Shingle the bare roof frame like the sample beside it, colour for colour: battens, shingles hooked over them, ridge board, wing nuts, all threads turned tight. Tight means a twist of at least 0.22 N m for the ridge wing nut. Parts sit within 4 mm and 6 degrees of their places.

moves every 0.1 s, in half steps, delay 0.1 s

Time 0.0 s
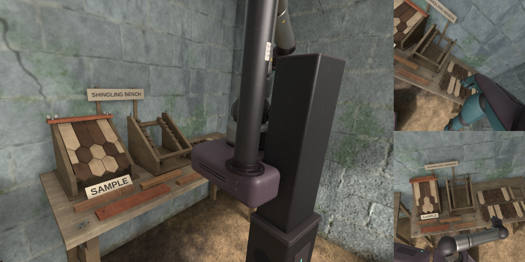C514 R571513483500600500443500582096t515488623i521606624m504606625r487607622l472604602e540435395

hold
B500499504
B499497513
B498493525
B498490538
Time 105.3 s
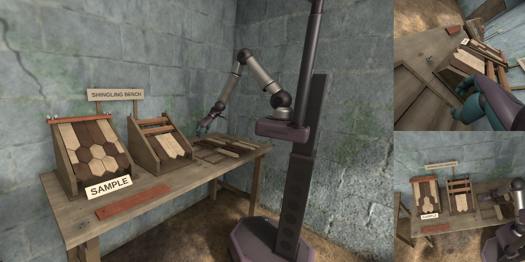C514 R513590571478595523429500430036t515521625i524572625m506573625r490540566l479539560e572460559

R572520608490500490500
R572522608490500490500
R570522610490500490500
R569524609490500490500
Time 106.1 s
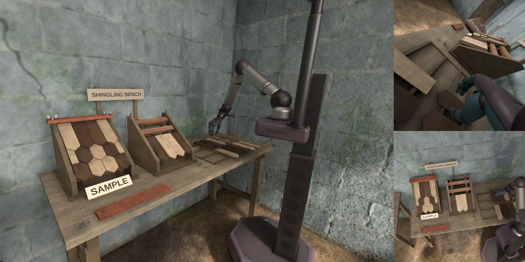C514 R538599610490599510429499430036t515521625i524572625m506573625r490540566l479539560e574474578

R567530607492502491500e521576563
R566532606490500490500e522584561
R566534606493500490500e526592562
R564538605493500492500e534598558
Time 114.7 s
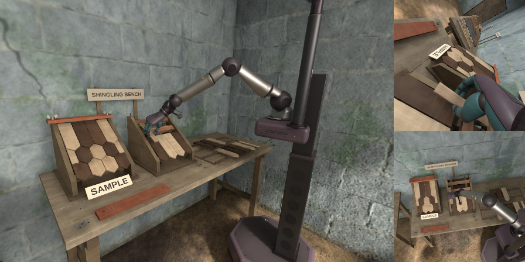C514 R436576514470590531428500430023t514529624i523566625m506566625r490543556l478542551e543480511

hold
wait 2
R506498502t502515496i500493498
hold
R505496504
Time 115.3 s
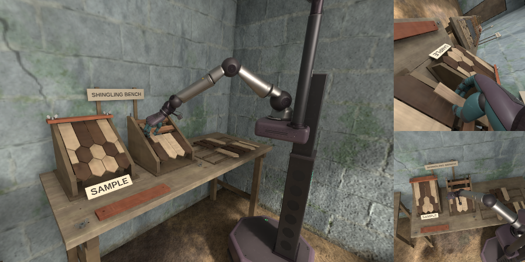C514 R436576515470590531428500430023t514529624i523566625m506566625r490543556l478542551e543480512

hold
hold
hold
R502502501498500499500
R499508504497500498500
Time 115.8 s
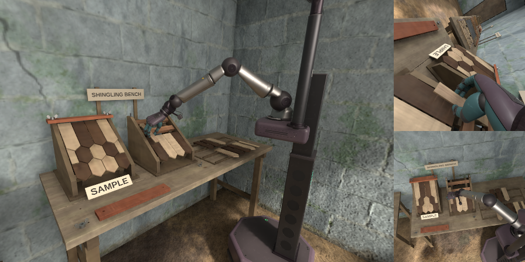C514 R436576515470590531428500430023t514529624i524566625m506566625r490543556l478542551e543480512

R497516508495500496500
R494520511495500496500
R496520509495500496500
R497516508t503516495m500492497
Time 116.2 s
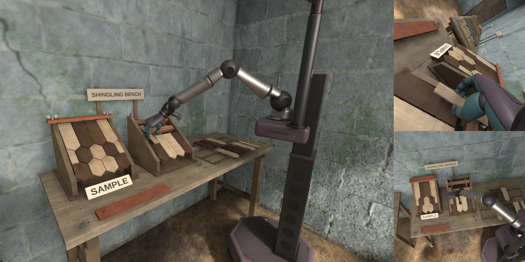C514 R435580516472592528428500430023t514529624i524566625m506566625r490543556l478542551e542483513

R502512504
R506508499t502512497i499495499m500494498
R507504498500500500500t500504499i500498499m500498499
Rt499499500i500501500m500501500
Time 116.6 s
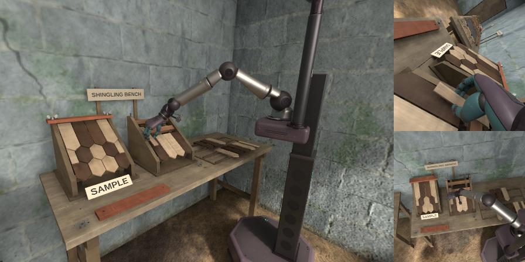C514 R435582516473592528428500430023t515528624i524567625m507567625r490543556l478542551e541485514

Rt499497500i500503500m500503500
R504498498t499497500i500503500m500504500
hold
Rt500498500r500498502l500499502
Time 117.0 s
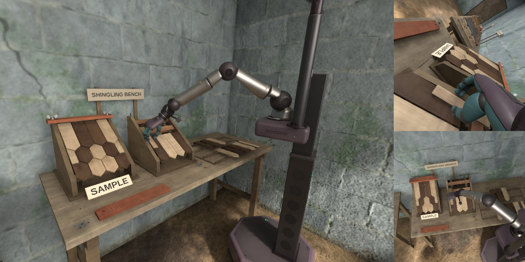C514 R435582516473592528428500430029t514525624i524570625m507570625r490543556l478542551e541485514

Rt500498500r500499504l501498503
R504496501t501493500i500506500m500505500r500497504l501498506
R508486496t501484500i500516500m500515500r500499506l500499503
R514474491r500499503
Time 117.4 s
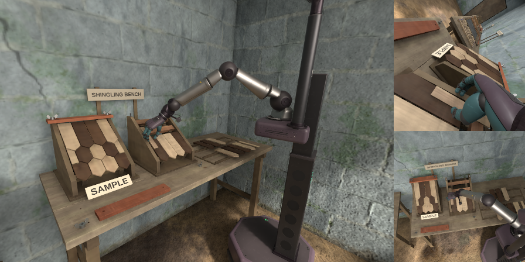C514 R435582516473592528428500430037t515521624i524573625m507573625r490541560l479540555e541485514

R527450490r500500502l500500502
R541434495498500499500t500496500r500500502
R558426516
R574432538498500496500r500500502l500500502e550420527
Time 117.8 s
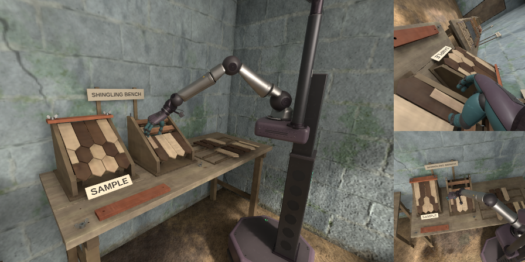C514 R442572515473592527428499430063t515508624i524586625m507586625r490540564l478540558e547474513

R586448562496500495500i499500500r500500502e553424547
R590464577493500492500
R590480587493500492500l501499501
R589492591492500491500
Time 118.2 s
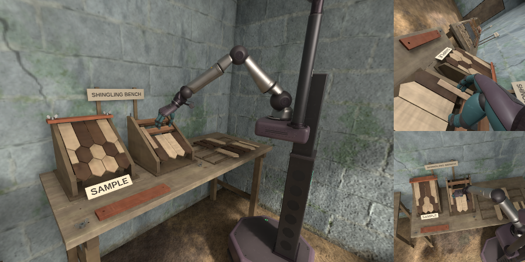C514 R457564528476594524428500430063t515508624i523586625m507586625r490540566l478539559e556462522

R587500594492500491500
R586508596492500491500
R583514597492500491500e525488561
R582518598492500491500
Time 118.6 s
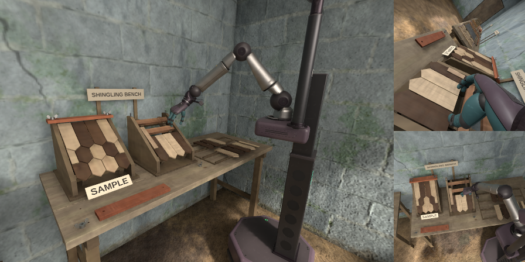C514 R472566545481596519428500430063t515508624i523586625m507586625r490540566l479539560e562457533

R579522599492500491500
R577526597492500491500
R577532597492500491500
R577536597492500491500
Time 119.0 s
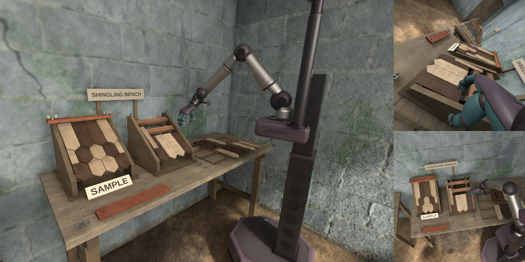C514 R485570560485598515428500430063t515508624i523586625m507586625r490540566l479539560e564457540

R574540598493500492500
R573542597492500494500
R571546595493500492500e499538569
R570550594492500491500
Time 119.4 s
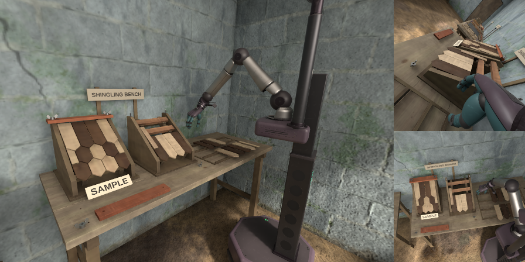C514 R498577577490599510428500430063t515508624i523586625m507586625r490540566l479539560e564461551

R566556592492500491500
R565562591492500491500
R563568587493500492500
R561574583493500492500
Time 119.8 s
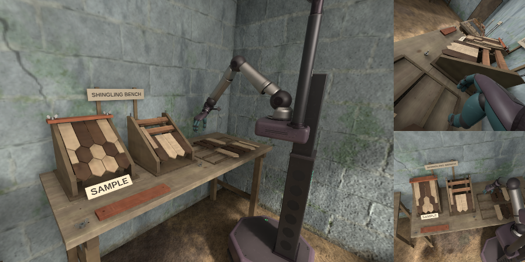C514 R510588594495600505428500430063t515508624i523586625m507586625r490540566l479539560e564470563

R555582576494500495500
R550588570494500495500
R541594555e506586562
R529592541
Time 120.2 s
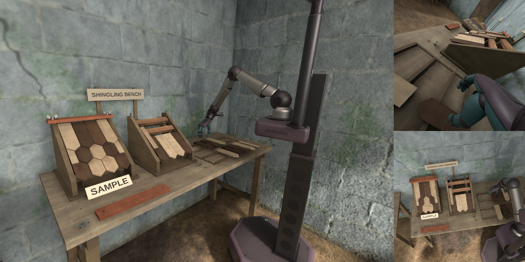C514 R520605609499600500428500430063t515508624i523586625m507586625r490540566l479539560e563488578

R518574523
R510552510500500500500
R503528502
hold
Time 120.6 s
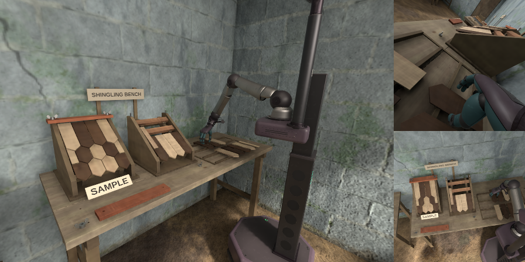C514 R523617612500600500428499430063t515508624i523586625m507586625r490540566l479539560e564498583

hold
R501498498
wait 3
R500498497
hold
hold
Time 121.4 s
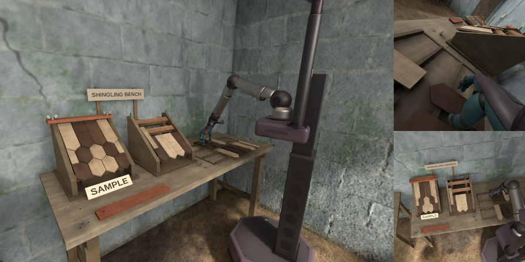C514 R522617612500600500428500430063t515508624i523586625m507586625r490540566l479539560e564498583

hold
R501502498
R501508498
R501514498
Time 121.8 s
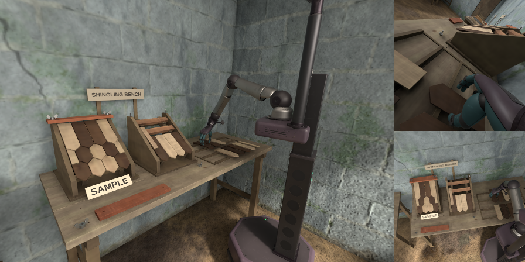C514 R522617612500600500428500430063t515508624i523586625m507586625r490540566l479539560e563498583

R500520500
R500518500
R501514498
R501506498
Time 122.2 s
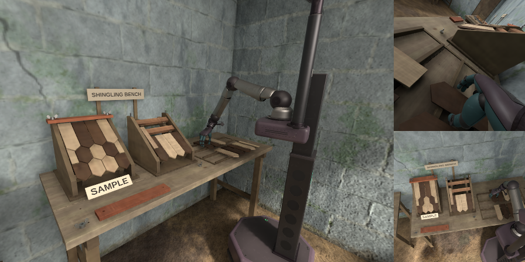C514 R522621612500600500428500430063t515508624i523586625m507586625r490540566l479539560e563501584

hold
hold
Rt500506500i500494500m500495500
hold
R501500498i500494500m500495500
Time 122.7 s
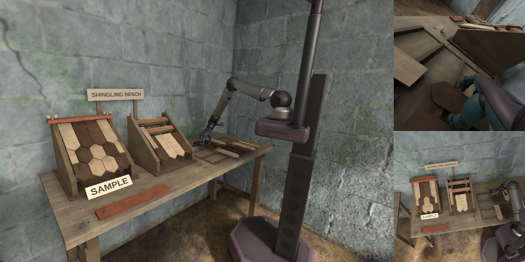C514 R522621612500600500428500430061t515509624i523585625m507585625r490540566l479539560e563501584

Rt500499500i501500500m500495500
Rt500506500i500498500m500498500l500500499
Rt501514499i500495500m499495499r500500497l500500498
Rt501520497i499491499m499493498l501500497
R503500500t501518498r500500497
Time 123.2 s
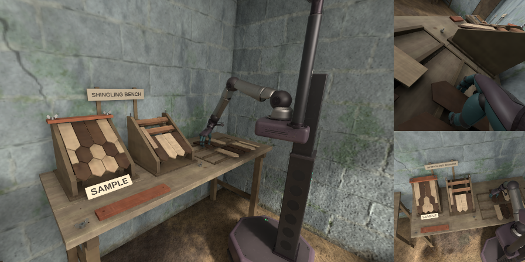C514 R522621612500600500428500430054t515512624i524581625m507581625r490540565l479539559e563501584

Rt501518498i499490499m500491498r500500497l501501497
Rr500500497
R501496498r500500497l500500498
R501486498r500500497l500500498
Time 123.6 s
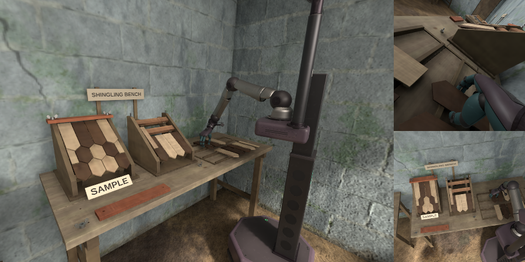C514 R522621612500600500428500430053t515513624i524581625m506581625r490540561l479540555e563501584

R501468498
R499438494r500501497l500501498
R494410488502500501500
R487392478503500502500e507412463
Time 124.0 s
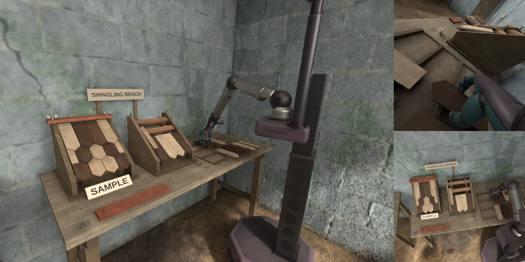C514 R522617611500600500428500430053t515513624i524581625m506581625r490540558l479540553e563497582

R479384464505500504500t500518497r499501499l500501499e510404453
R471384451506500505500e510404443
R466388442506500505500e511408436
R460396433507500508500r500502499l500501499
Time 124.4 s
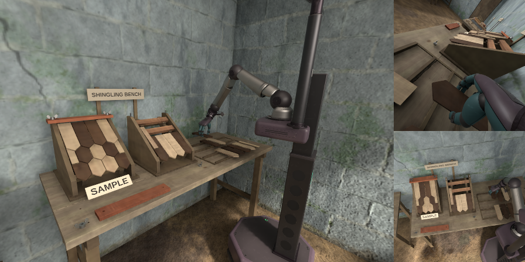C514 R518597606497600503428500430053t515513624i524581625m506581625r490541557l478541552e565480574

R455404427508500509500
R450412420508500509500
R445416417508500509500
R443422413508500509500
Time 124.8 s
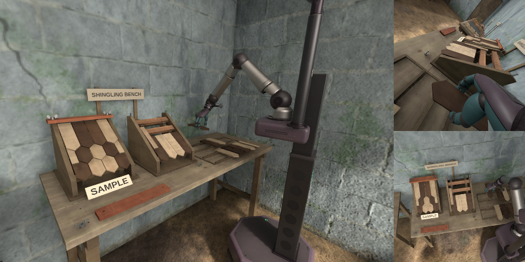C514 R508577592492599508428500430053t514513624i524581625m506581625r490543556l478542551e568462558

R442428410508500509500
R439434407508500509500
R438440406508500509500
R434446404508500509500
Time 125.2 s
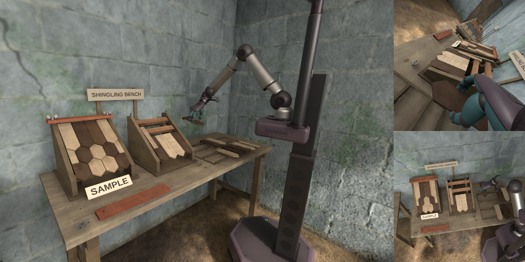C514 R499566578488598513428500430053t514513624i524581625m506581625r490543556l478542551e570455548

R433450403508500509500e508478449
R431456401509500512500
R428462402509500512500
R427470401510500510500
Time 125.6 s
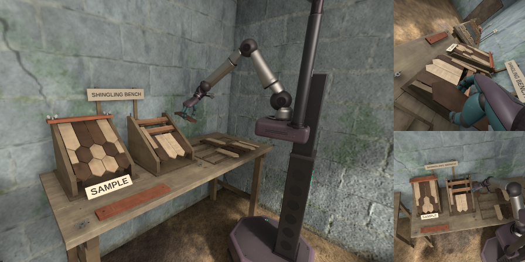C514 R486557560482597519428500431053t514513624i524581625m506581625r490543556l478542551e572451537

R424478401508498509500
R421488401508500509500
R420498403510500510500
R418512406510500510500
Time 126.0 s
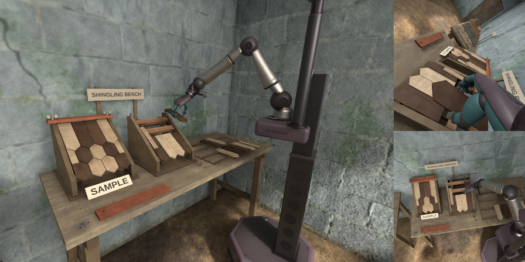C514 R469553540477594525428500430053t514513624i524581625m506581625r490543556l478542551e567452525

R418528412507500510500t502518498
R421550426506500509500e438556469
R424570441507500508500e434568481
R437586463
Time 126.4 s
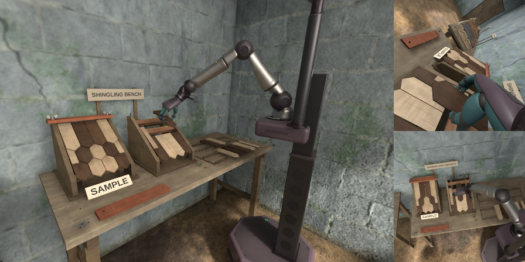C514 R454559525472591529428500430053t515513624i524581625m506581625r490543556l478542551e556462519

R452590484502500504500
R471574499
R485552506500500503500
R495526506
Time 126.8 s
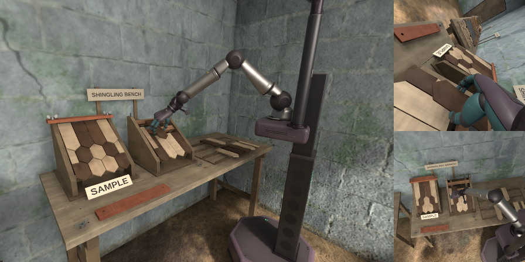C514 R445574522471590531428500431053t515513624i524581625m506581625r490543556l478542551e547473520

hold
R502500501
hold
hold
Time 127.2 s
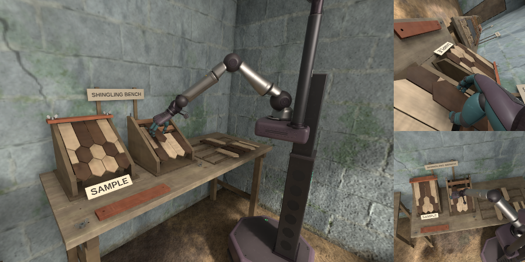C514 R444576522470590531428500431053t515513624i524581625m506581625r490543556l478542551e547474521

hold
hold
R506498502
hold
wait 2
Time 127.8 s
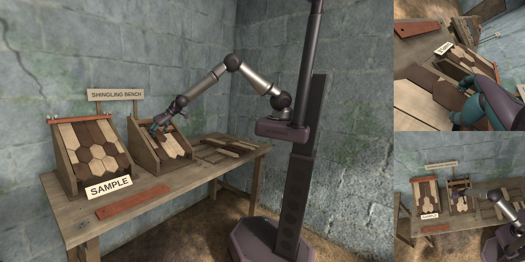C514 R444577523470590531428500430053t515513624i524581625m506581625r490543556l478542551e547474522

hold
R500500503500498500500
R498506506500498497500
R497514510500496497500
R496518509498496496500
R496518509
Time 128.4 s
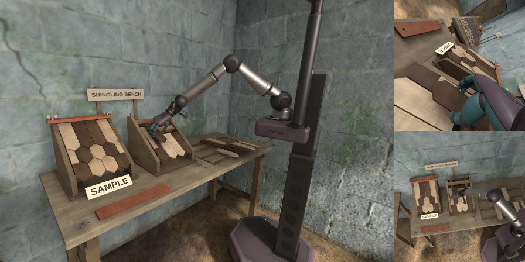C514 R444578524471591530429501429053t515513624i524581625m506581625r490543556l478542551e545476522

R498516506
R502512501
R506506499t500514498i500493499m500493499
R507502498t500505500i500498500m500498500
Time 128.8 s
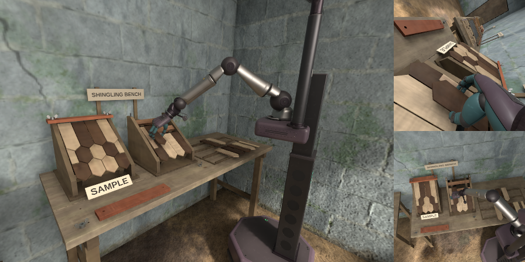C514 R443582524471591529430501429053t515513624i524581625m506581625r490543556l478542551e544478523

Rt500499500i500501500m500501500
R504498498t500497500i500503500m500503500
Rt500496500i500505500m500505500
hold
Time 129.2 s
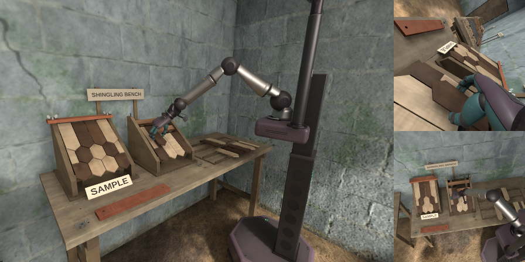C514 R443582524471591529430501429057t515511624i524583625m506583625r490543556l478542551e544478523

Rt500497500i500502500m500502500r500499502l500499501
Rr500498506l501498505
Rr500499504l500498504
R508488496r500497504l501498504
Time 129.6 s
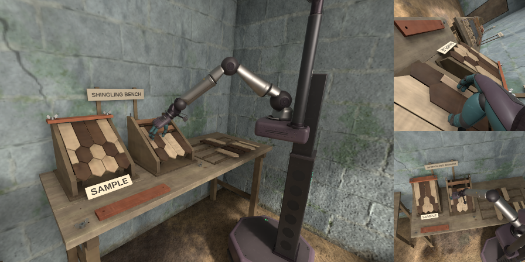C514 R443582524471591529430501429064t515508624i524586625m506586625r490542558l478541552e544478523

R516480492r500498504l500499504
R532476494498500499500l501499504
R553480502t500501500l500500503
R578490519497500498500r500500502e538452556
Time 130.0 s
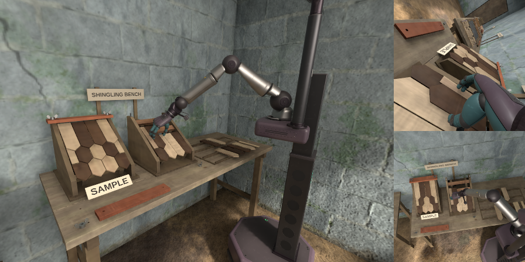C514 R447579523472591529430501429064t515507624i524586625m506586625r490539564l479539558e547473523

R603502532497502498500r500501501
R617512540494500495500r500501501
R621518542493500492500r500501501
R618522546492500491500l501500500
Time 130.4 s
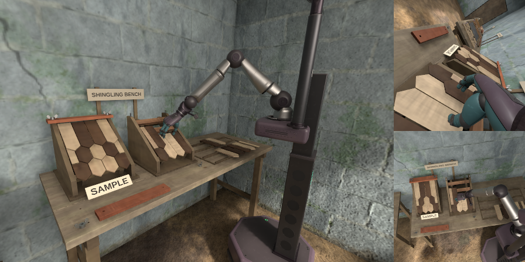C514 R462579527473592527429500429063t515508624i524586625m506586625r490540565l478539559e554466536

R617526547490500490500e553490597
R617528547488500489500
R619530548488500489500
R617532547490502490500
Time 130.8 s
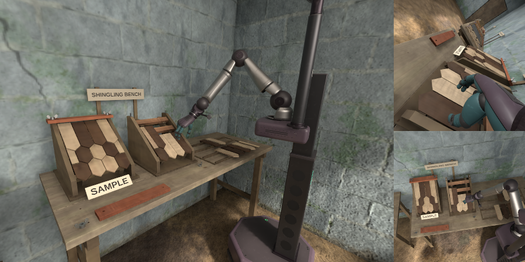C514 R486585537479596521429501429063t515508624i524586625m506586625r490540566l479539559e567463558

R616532549490502490500e551502565
R615534550490500490500
R615536550488500489500
R615538550488500489500
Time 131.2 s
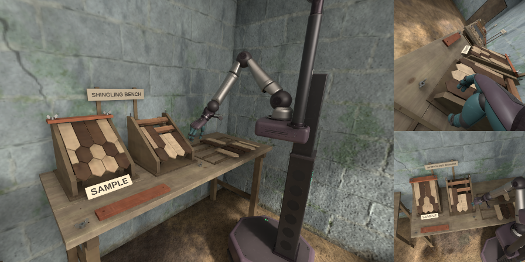C514 R504590544484597516429500430063t515508624i524586625m506586625r490540566l479539559e574463567

R615538550490502490500
R613538549490502490500e536512542
R612540551490502490500e535516541
R610542550490500490500e529520539
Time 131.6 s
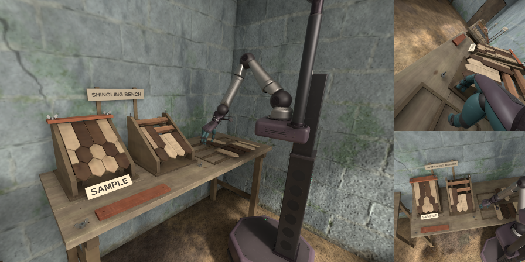C514 R527598554491599509428500430063t515508624i524586625m506586625r490540566l479539559e583465576

R610544550490500490500e527524538
R609546548490500490500e527528540
R609548548492500491500
R601552545495500494500
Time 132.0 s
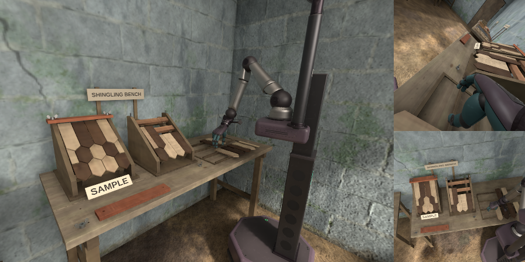C514 R544605562496600503428500430063t515508624i524586625m506586625r490540566l479539559e587469582

R587552540496500495500
R563546529
R540536517
hold
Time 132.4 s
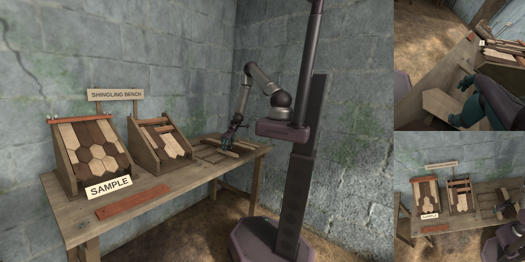C514 R561615570500600500428500430063t515508624i524586625m506586625r490540566l479539559e592478590

R506508502
hold
R501500498
hold
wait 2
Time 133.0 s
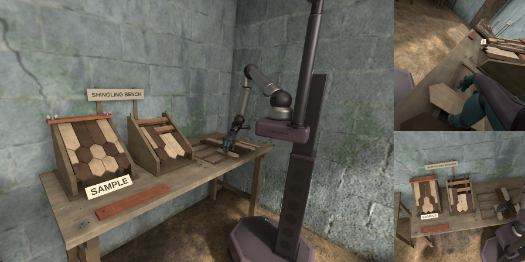C514 R563617571500600500428500430063t515508624i524586625m506586625r490540566l479539559e592479591

R500500497
hold
R500500497
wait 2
R501502498
R501508498
